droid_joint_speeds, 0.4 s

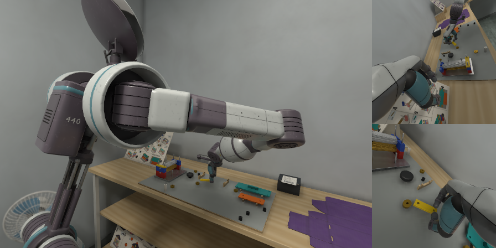R joints 101 38 -113 103 -138 39 -120, 696 -37 39, 0 1 -100, 84 54 1, 5, tips 24 39 133, 28 74 136, 9 54 85. L joints 69 86 -55 107 107 -55 -36, 591 465 247, 0 1 -100, -65 76 0, 40, tips 22 -28 153, 30 -88 155, 6 -88 154. Torso joints 510. Camera -242 -659 550, 73 67 -14, 68 -73 4

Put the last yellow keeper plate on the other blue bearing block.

[0.04, -0.35, 0.19, 0.00, 0.01, 0.49, 0.43, 1.00, 0.000, 0.000, 0.000, 0.000, 0.000, 0.000, 0.000, 0.000, -0.010, 0.00, 0.00, 0.00, 0.01, -0.01, 0.00, 0.01, 0.66, 0.000, 0.000, 0.000, 0.000, 0.000, 0.000, 0.000, 0.000, 0.000, 0.000]
